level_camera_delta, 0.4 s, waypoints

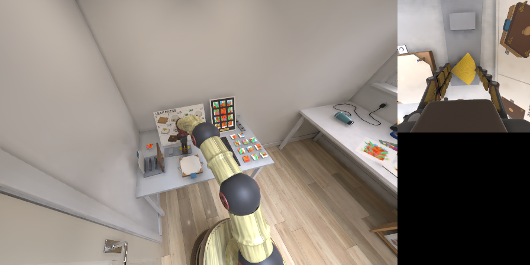R -115 897 658, 0 100 0, -19 0 98, 71. Base. Camera 929, 0 73 68, 100 0 0

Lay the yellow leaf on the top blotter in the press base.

R498500500501492500500 B500499500
